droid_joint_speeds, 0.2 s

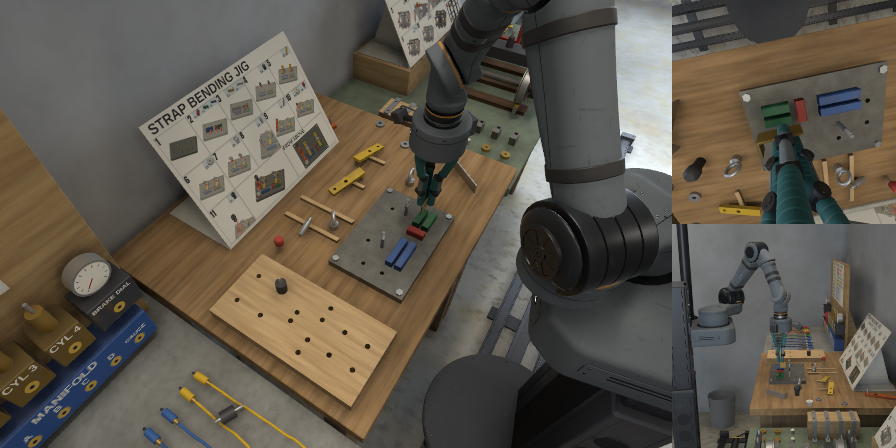R joints -52 103 32 120 -9 32 102, 357 -125 99, 0 0 -100, -33 94 0, 7. Torso joints 863. Base. Camera 298 487 741, 25 -58 -77, -93 -37 -2

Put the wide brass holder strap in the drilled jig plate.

[-0.20, 0.19, 0.28, -0.04, 0.10, -0.30, 0.18, 1.00, 0.000, 0.000, 0.000, 0.00]
